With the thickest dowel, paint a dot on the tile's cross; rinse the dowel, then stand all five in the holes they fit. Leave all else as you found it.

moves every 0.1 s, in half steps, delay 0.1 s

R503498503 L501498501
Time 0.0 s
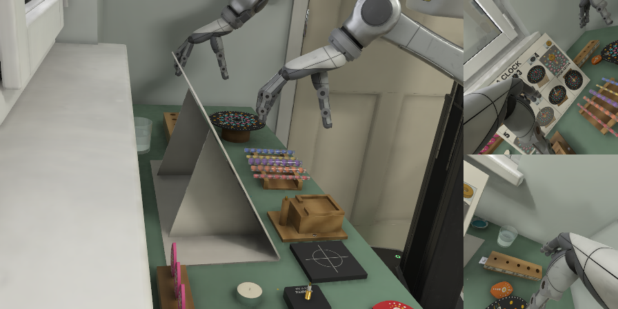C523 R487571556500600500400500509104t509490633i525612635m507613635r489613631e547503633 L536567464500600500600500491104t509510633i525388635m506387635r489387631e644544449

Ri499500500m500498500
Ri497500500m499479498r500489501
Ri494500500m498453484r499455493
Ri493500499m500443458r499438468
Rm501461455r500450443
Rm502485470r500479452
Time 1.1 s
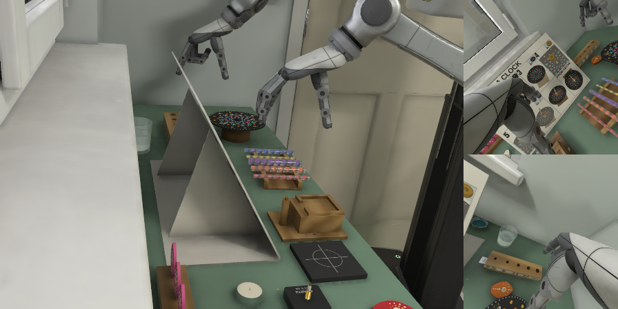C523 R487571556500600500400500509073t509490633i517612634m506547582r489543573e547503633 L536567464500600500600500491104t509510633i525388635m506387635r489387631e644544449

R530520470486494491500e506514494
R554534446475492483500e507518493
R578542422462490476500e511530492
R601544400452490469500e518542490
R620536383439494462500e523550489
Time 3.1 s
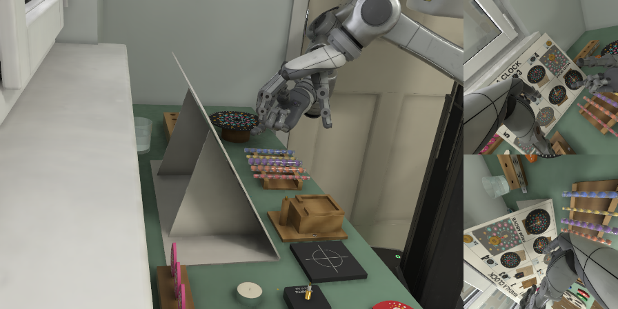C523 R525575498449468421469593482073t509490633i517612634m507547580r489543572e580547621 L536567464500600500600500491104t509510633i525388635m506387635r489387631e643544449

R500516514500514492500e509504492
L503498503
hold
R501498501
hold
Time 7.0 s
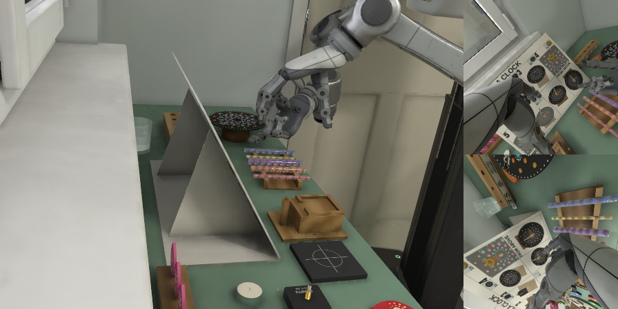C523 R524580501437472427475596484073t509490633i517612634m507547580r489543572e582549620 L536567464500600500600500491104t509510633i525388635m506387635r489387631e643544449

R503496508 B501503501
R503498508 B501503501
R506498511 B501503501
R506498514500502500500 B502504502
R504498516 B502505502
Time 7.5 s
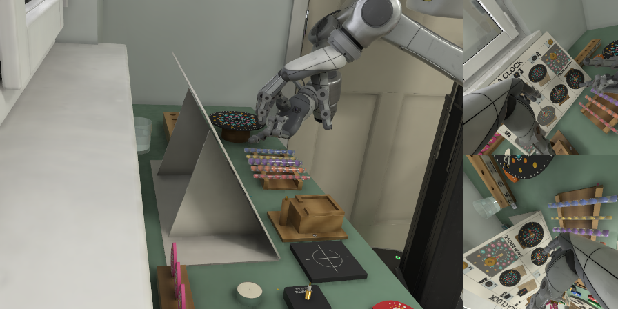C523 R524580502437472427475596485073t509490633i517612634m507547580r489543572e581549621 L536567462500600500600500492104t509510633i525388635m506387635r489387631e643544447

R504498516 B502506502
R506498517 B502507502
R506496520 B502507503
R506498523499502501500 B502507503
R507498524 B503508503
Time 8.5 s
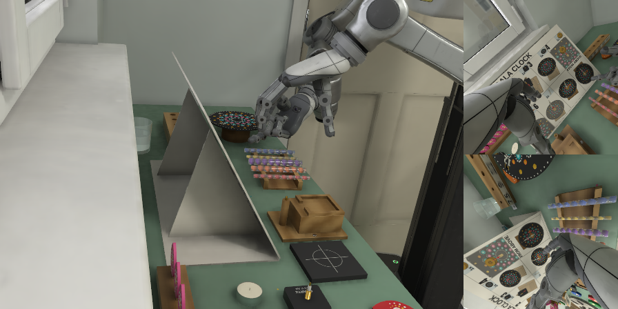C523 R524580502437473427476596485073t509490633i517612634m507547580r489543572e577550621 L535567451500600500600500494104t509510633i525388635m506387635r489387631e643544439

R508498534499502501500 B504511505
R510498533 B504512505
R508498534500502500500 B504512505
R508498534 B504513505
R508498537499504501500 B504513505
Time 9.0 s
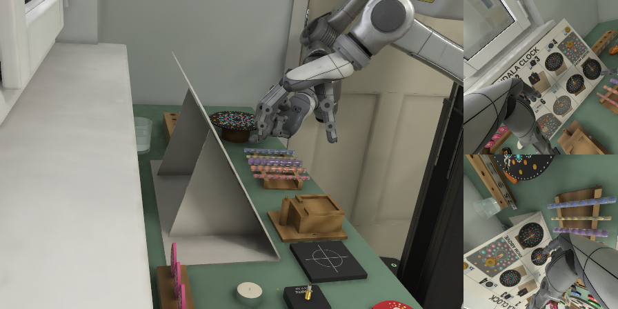C523 R524580502437473427476596485073t509490633i517612634m507547580r489543572e575551622 L534567443500600500600500496104t509510633i525388635m506387635r489387631e642544433

R508498537 B505514505
R510498538 B505514505
R508498540500502500500 B505514506
R510498541 B505515506
R511498542500504500500 B505515506
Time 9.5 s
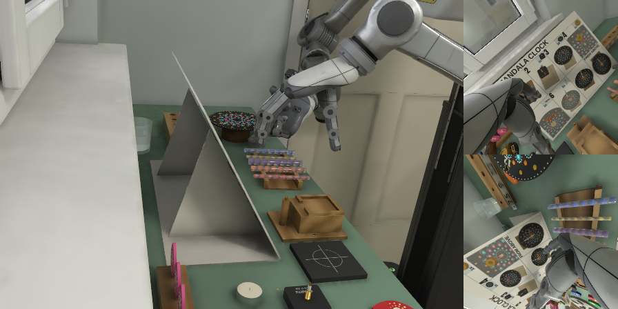C523 R524580502437472427476596485073t509490633i517612634m507547580r489543572e573551622 L534567433500600500600500498104t509510633i525388635m506387635r489387631e642544426

R510498541 B505515506
R510498541499502501500 B506515506
R511498542499502501500 B506516506
R510500544 B505516506
R510498544499504501500 B505516506
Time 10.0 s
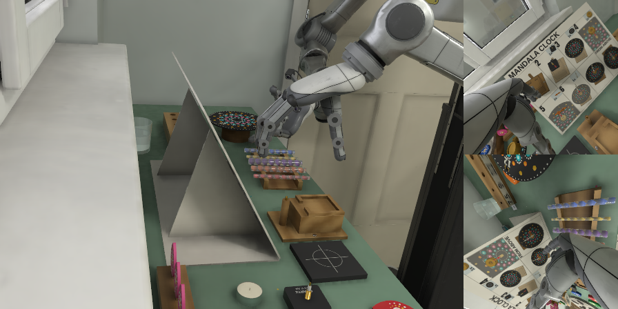C523 R524580502437473428476596485073t509490633i517612634m507547580r489543572e571551622 L533567422500600500600500500104t509510633i525388635m506387635r489387631e642544417

R511498545 B506516506
R511498545500502500500 B506517506
R508500545500502500500 B506517507
R510498544499504501500 B506516507
R511498545 B506516506
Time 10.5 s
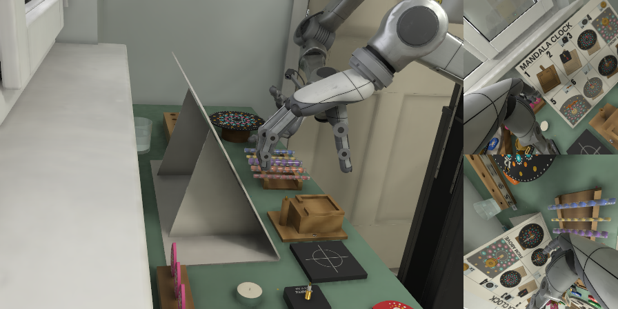C523 R524580502437472428476596485073t509490633i517612634m507547580r489543572e570550622 L533567410500600500600500503104t509510633i525388635m506387635r489387631e641544408

R513498547500502500500e511488537 B505517506
R511498545500504500500e510488535 B505517507
R511498542 B506517507
R510498544499502501500 B506516506
R510498547499502501500 B506516506
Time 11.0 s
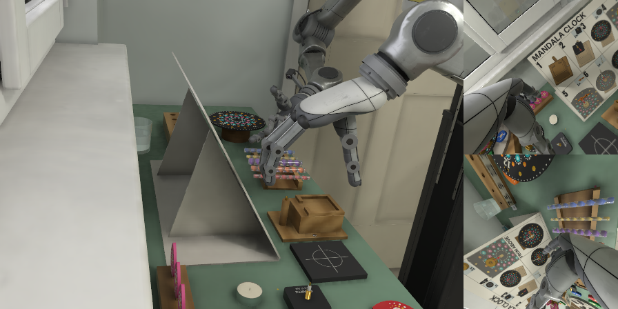C523 R524580502437472428476596485073t509490633i517612634m507547580r489543572e568547622 L534567398500600500600500505104t509510633i525388635m506387635r489387631e642544399

R511500545499504501500 B505516506
R511498545 B505516506
R511498542500502500500 B506516507
R510498541500502500500 B506516507
R507498541 B505515506
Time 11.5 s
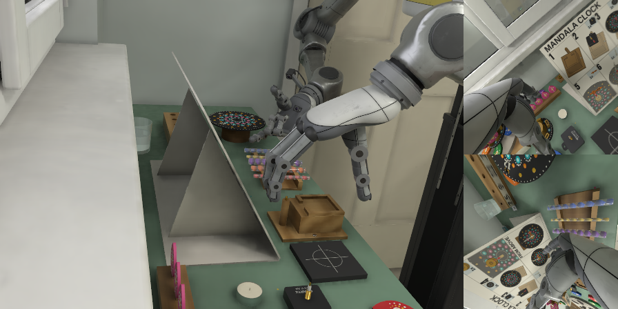C523 R525580503437472428476596485073t509490633i517612634m507547580r489543572e568544621 L534567387500600500600500508104t509510633i525388635m506387635r489387631e642544390

R508500542499504501500 B505515505
R511500542 B505515506
R511498540 B505515506
R510498538500502500500e507482527 B505514505
R510498538 B505514505
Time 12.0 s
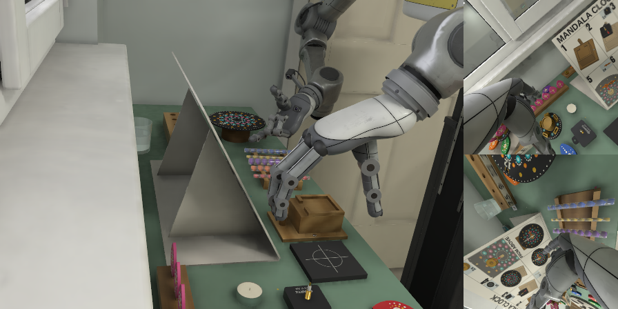C523 R525579503437472428476596484073t509490633i517612634m507547580r489543572e568540620 L535567377500600500600500510104t509510633i525388635m506387635r489387631e643544382

R508500537500502500500 B505513505
R510500535 B505513505
R508498534499502501500 B504513505
R508498534499504501500 B504512505
R508498531 B504512505
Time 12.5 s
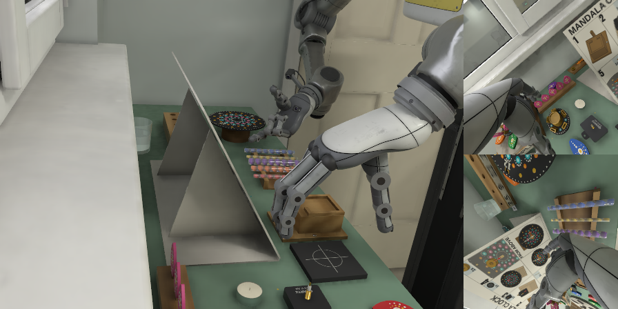C523 R524580503436472428476596484073t509490633i517612634m507547580r489543572e567535618 L535567368500600500599500512104t509510633i525388635m506387635r489387631e643544375

R508498531500502500500 B504511505
R506498528 L501498501 B504511504
R506500528500502500500 B504510504
R507500527 B503510504
R508498525 B503509503
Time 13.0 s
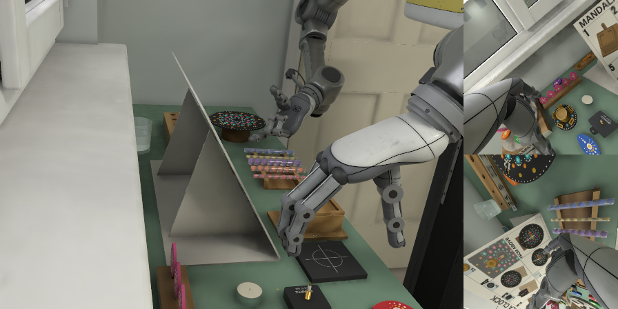C523 R524580503436472428476596485073t509490633i517612634m507547580r489543572e567531616 L536567360500600500599500513104t509510633i525388635m506387635r489387631e644544369

R507498524499502501500 B503508503
R504500521 B503508503
R503500520 B502507503
R506498517e497486508 B502506503
R507498516500502500500 B502506502
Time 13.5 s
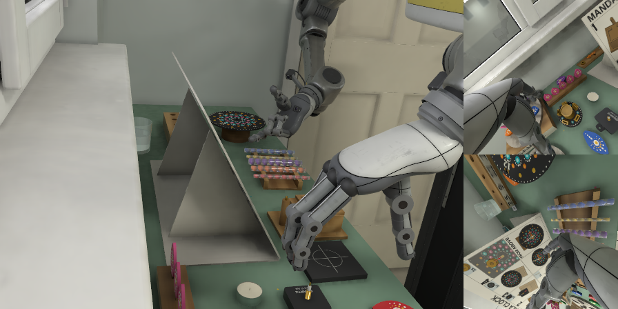C523 R524580503436472428476596484073t509490633i517612634m507547580r489543572e567528614 L537567354500600500599500514104t509510633i525388635m506387635r489387631e644544364

R504498516 B502506502
R503500514 B502505502
R503498511 B501504502
R504500510 B501503501
R506500508 B501502501
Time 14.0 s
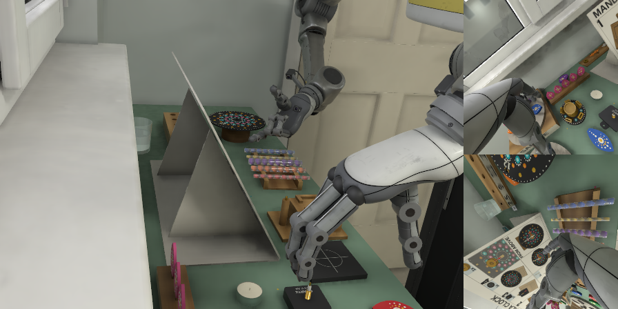C523 R524579503436472428476596484073t509490633i517612634m507547580r489543572e565526613 L537567351500600500599500515104t509510633i525388635m506387635r489387631e645544362

B501502501
R501498504
hold
hold
hold
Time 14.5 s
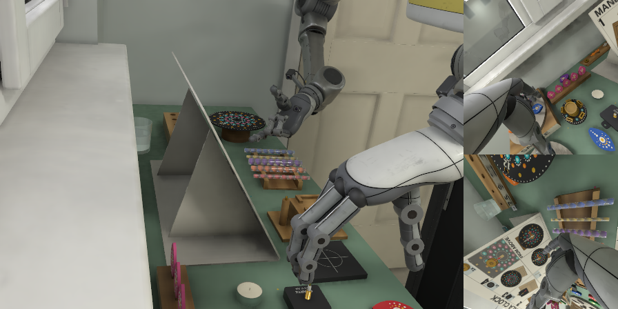C523 R525580503436472428476596484073t509490633i517612634m507547580r489543572e565525612 L537567350500600500599500515104t509510633i525388635m506387635r489387631e645544361

hold
hold
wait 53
R504504501499506493500t501503501i500495502
R508508503499512484500t501506501i500490502
R511508500497520475500t502509501i500487501
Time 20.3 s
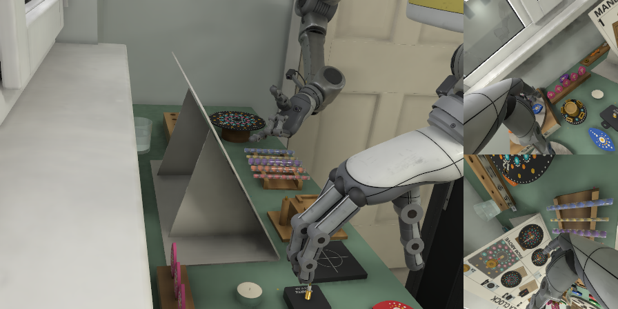C523 R525580503435473429477596484072t509490633i517611634m507547580r489543572e566525612 L537567350500600500599500515104t509510633i525388635m506387635r489387631e645544361

R513508499496528467500t502510500i500489500
R513508499494532460500t502509499i500491499
R510508499494534458500t502509500i500491500
R510508499494536455500t502509500i500490500e497526477
R510508499494538455500t502510500i500490500
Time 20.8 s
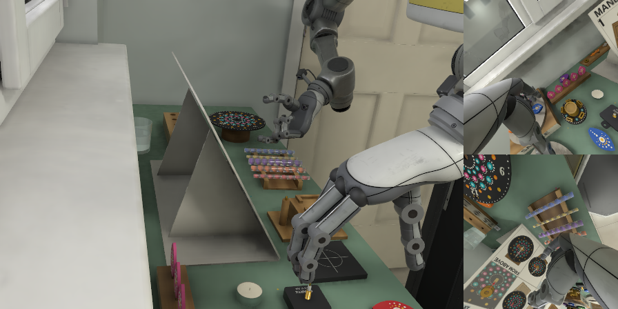C523 R526583504414495449504598483047t511506634i517592635m507547580r489543572e571531610 L537567350500600500599500515104t509510633i525388635m506387635r489387631e645544361

R508508497494538455500t502510500i500490500
R508506497494536455500t502510500i500490500
R508506497496536453500t501508500i499489500
R506506497496538453500t501507500i499495500
R503504497496538456500t501508501i500495500
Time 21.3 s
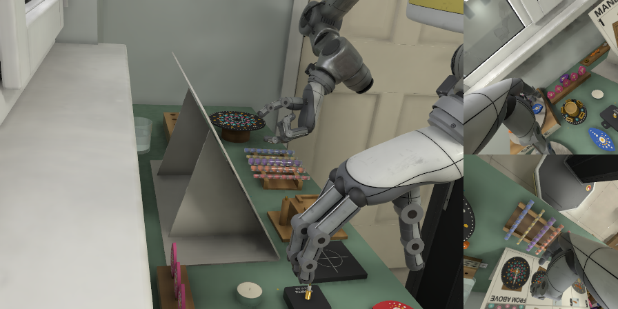C523 R528588505408532479538588471024t514521634i516576636m507547580r489543572e568538603 L537567350500600500599500515104t509510633i525388635m506387635r489387631e645544361

R500504497494536455500t500502500
R499502499494536455500t500507498i501487497m500500499r500500499
R499502499494538455500t500502500i500498500m500501500
R499502499496538453500t501503500
R496500499494536455500t500500501i500504501m500500501
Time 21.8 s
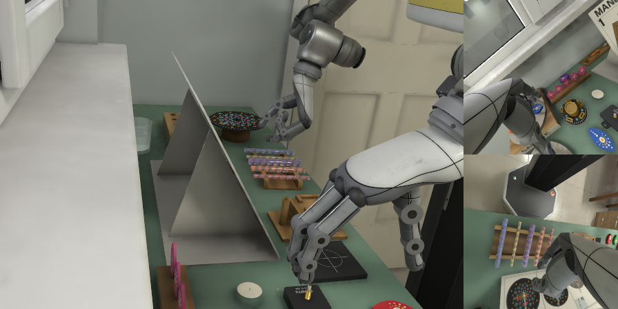C523 R529591505427568505557566451010t515530633i517565634m507547580r489543571e561541596 L537567350500600500599500515104t509510633i525388635m506387635r489387631e645544361

R494500500494536455500t500509498i501491497m500500498r500500499
R493500501494536455500t500501500i499501500m500499500r500500501
R493502501494536455500
R494506503494536455500m500500501
R496508504494536455500i500502500
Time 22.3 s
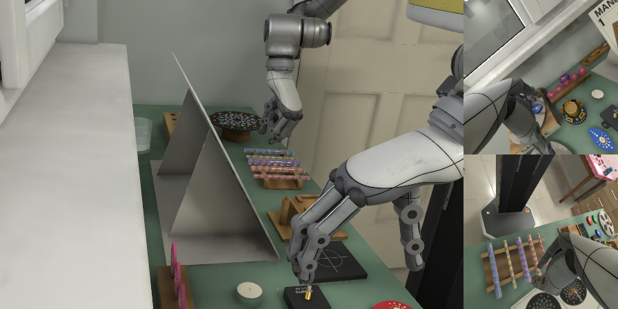C523 R530592505466592520559538428009t516532634i516568635m507547580r489543571e554539593 L537567350500600500599500515104t509510633i525388635m506387635r489387631e645544361

R496510504494536455500
R497512506494536455500
R500514506494536455500
R500516506493536456500
R499516507494536458500
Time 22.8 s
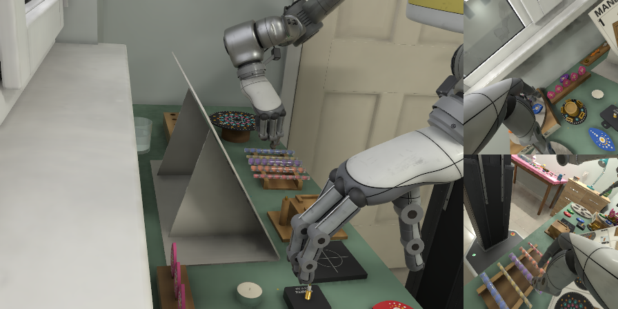C523 R530596506514597519541512410011t515531634i517570635m507547580r489543572e553538593 L537567350500600500599500515104t509510633i525388635m506387635r489387631e645544361

R500516508496532462500
R501516507496526467500
R501514507496520473500
R503510506499514482500
R503504503500508492500
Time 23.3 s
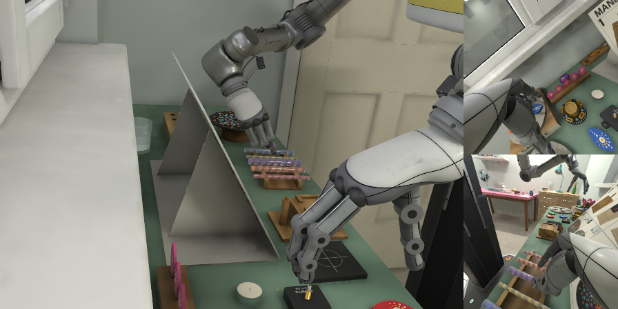C523 R532600507550586506517498401011t515531634i517570635m507547580r489543572e555540592 L537567350500600500599500515104t509510633i525388635m506387635r489387631e645544361

hold
hold
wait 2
R500500500
hold
R503500500
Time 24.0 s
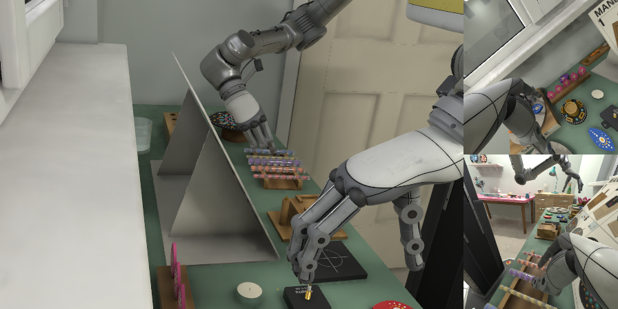C523 R532600507554584505513497401011t515531634i517570635m507547580r489543572e556541592 L537567350500600500599500515104t509510633i525388635m506387635r489387631e645544361

hold
hold
R501508501
R504518501
R504522501
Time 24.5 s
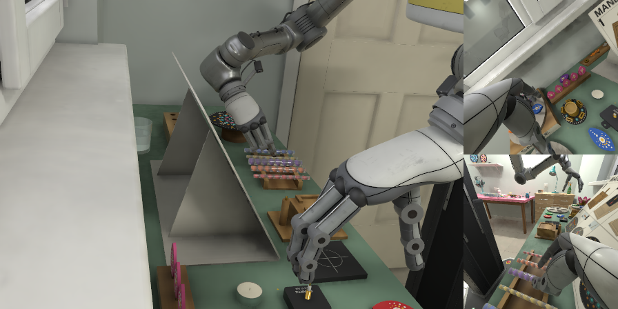C523 R532602507554584505513497401011t515531634i517570635m507547580r489543572e556541592 L537567350500600500599500515104t509510633i525388635m506387635r489387631e645544361

R501522501499500501500
R501522501
R503522503t500501500i500499500
R501518501t501505500i500496500
R503512500
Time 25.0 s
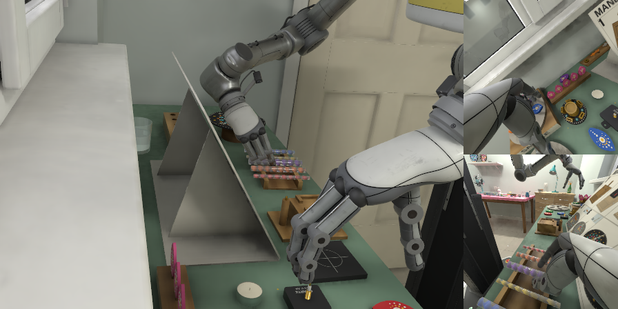C523 R532608507553584504513496401010t515532634i517569635m507547580r489543572e557543590 L537567350500600500599500515104t509510633i525388635m506387635r489387631e645544361

Ri500496500
R501500501t500499500i501496500
R501500501i501496500
Rt500499500i500499500
Rt500505499i500497499m500500499r500500499
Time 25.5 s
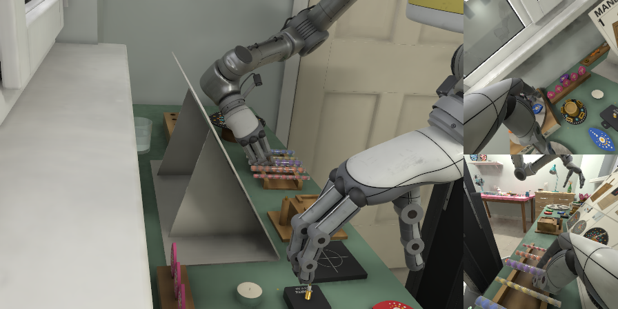C523 R532609507553585504513496401006t516534634i517564636m507547580r489543572e557544589 L537567350500600500599500515104t509510633i525388635m506387635r489387631e645544361

Rt501510498i501493497m500500497r500500497
Rt501512497i502490496m500500496
Rt501511497r500500497
R501496501t500510497i501490497m500500497r500500497
R501486501t501510497m500500497r500500497
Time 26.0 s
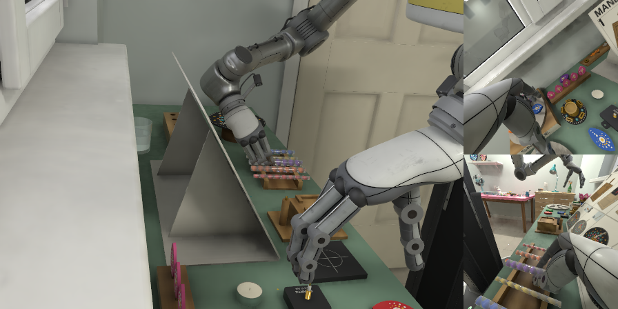C523 R532609507553585504513497401003t516536634i518562635m507547576r489543568e557544589 L537567350500600500599500515104t509510633i525388635m506387635r489387631e645544361

R500472503t501510497m500500497r500500497
R496456516t501510497m500500497r500501497
R489444534t501510497m500500497r500501497
R472440557t501510497m500500497r500501497
R456442572t501510497m500500497
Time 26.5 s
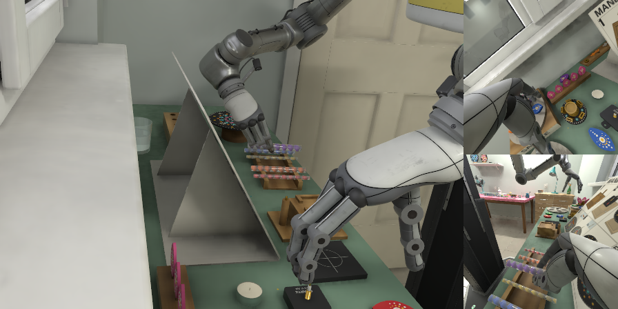C523 R530599512553585504513497401003t516536634i517562635m507548571r489544563e556540594 L537567350500600500599500515104t509510633i525388635m506387635r489387631e645544361

R435452579t501510497m500500497r500501498
R415466576t501510497m500501498r500502499
R398480562t500510497
R388492544t500510497
R384500522499498504500t500510497
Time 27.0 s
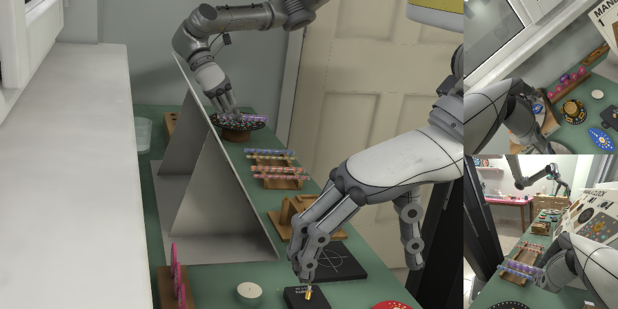C523 R508590530553585503513496401003t516536634i517562635m507549568r489546561e548529599 L537567350500600500599500515104t509510633i525388635m506387635r489387631e645544361

R384504505496494513500t500510497
R394496490489488528500t500511497
R405484476483484545500t500511497
R421480469477482554500t500510497
R432478466476482555500t500510497
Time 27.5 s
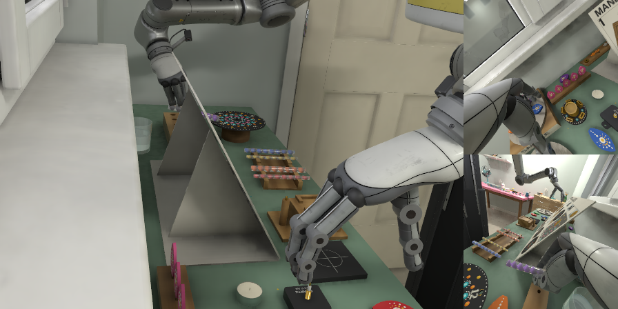C523 R478589528532595497524489403003t516536634i517562635m507549568r489546561e532526585 L537567350500600500599500515104t509510633i525388635m506387635r489387631e645544361

R441482463476482555500t500511497
R444484460476480555500t500511497
R449488457476482555500t500510497
R456490453476482555500t500510497
R463494455476482555500t500510497
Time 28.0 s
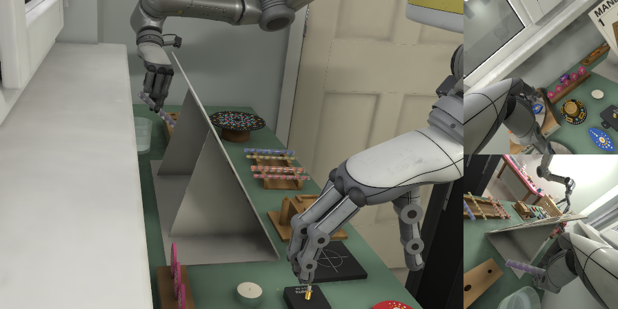C523 R460585517486596476547485413003t516536634i517562635m507549568r489546561e532528582 L537567350500600500599500515104t509510633i525388635m506387635r489387631e645544361

R469496452476482555500t500511497
R476498453476482552500t500511497
R482500456477484548500t500510497
R487506459480486542500t500510497
R492506463482488538500t500510497
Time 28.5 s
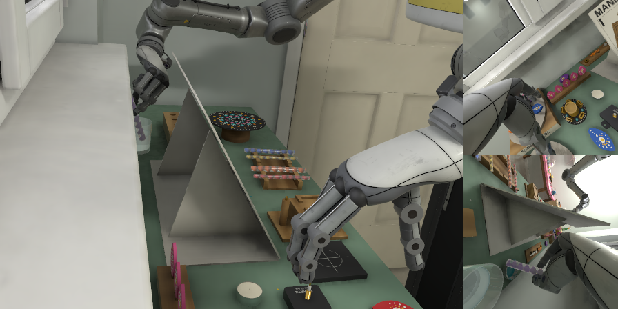C523 R451583504452573452566494425003t516536634i517562635m507549568r489546561e536536578 L537567350500600500599500515104t509510633i525388635m506387635r489387631e645544361

R496508465486490531500t500511497
R499510462489492525500t500511497
R500510466491494517500t500510497
R503510472494496511500t500510497
R503504486t500510497
